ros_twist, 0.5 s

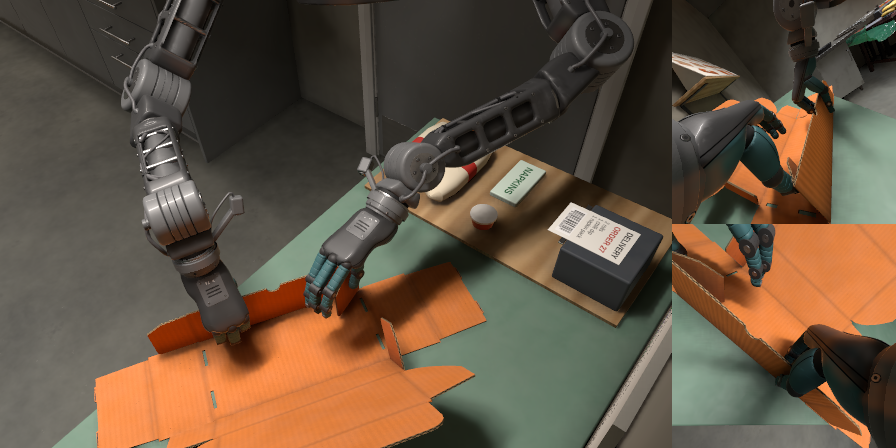R 615 -280 848, -24 -11 -96, 88 40 -27, 0, tips 15 39 123, 21 52 125, 4 51 124, -12 48 122. L 607 -120 895, 28 -29 -92, -64 65 -40, 75, tips 13 -1 124, 21 -91 126, 4 -90 125, -13 -91 122. Base. Camera 1120 -81 1608, -67 -3 -74, 5 100 -8

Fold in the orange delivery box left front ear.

right_twist: {linear: {x: 0.000, y: 0.000, z: 0.000}, angular: {x: 0.00, y: 0.00, z: 0.00}}
right_gripper: {position: 0.000}
right_thumb: {thumb_x: 0.000, thumb_y: 0.000, thumb_z: 0.000}
right_index: {index_x: 0.000, index_y: 0.000, index_z: 0.000}
right_middle: {middle_x: 0.000, middle_y: 0.000, middle_z: 0.000}
right_ring: {ring_x: 0.000, ring_y: 0.000, ring_z: 0.000}
left_twist: {linear: {x: -0.030, y: -0.044, z: 0.002}, angular: {x: -0.02, y: 0.01, z: -0.10}}
left_gripper: {position: 0.071}
left_thumb: {thumb_x: 0.006, thumb_y: 0.000, thumb_z: 0.000}
left_index: {index_x: 0.000, index_y: 0.000, index_z: 0.000}
left_middle: {middle_x: 0.000, middle_y: 0.000, middle_z: 0.000}
left_ring: {ring_x: 0.000, ring_y: 0.000, ring_z: 0.000}
cmd_vel: {linear: {x: 0.000, y: 0.000}, angular: {z: 0.000}}
